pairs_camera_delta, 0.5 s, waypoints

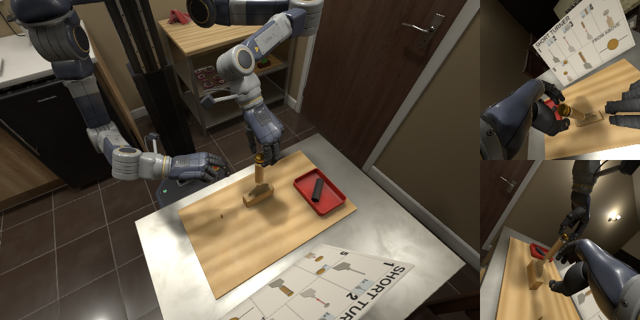R -65 44 666, 60 46 65, 79 -43 -43, 44, tips 15 17 125, 24 76 126, 6 76 126, -10 40 66, -21 39 60. L 55 -12 623, 3 63 78, -62 -60 51, 38, tips 15 -21 124, 24 -73 125, 7 -73 125, -10 -40 66, -22 -39 60. Base. Camera 1521, -4 -62 -78

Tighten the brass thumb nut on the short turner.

R: position x=+0 y=+1 z=+0 rotation rx=+0.1 ry=+0.0 rz=+0.0 grip=+1 thumb thumb_x=+0 thumb_y=+0 thumb_z=+0 index index_x=+0 index_y=+0 index_z=+0 ring ring_x=+0 ring_y=+0 ring_z=+0 little little_x=+1 little_y=+0 little_z=-1 | L: position x=+0 y=+2 z=-1 rotation rx=-1.9 ry=-38.5 rz=-48.5 grip=+1 thumb thumb_x=-1 thumb_y=-1 thumb_z=+0 middle middle_x=+0 middle_y=+0 middle_z=+0 ring ring_x=+0 ring_y=+0 ring_z=+0 little little_x=+0 little_y=+0 little_z=+0 | base forward=+0 left=+0 turn_left=+0.0
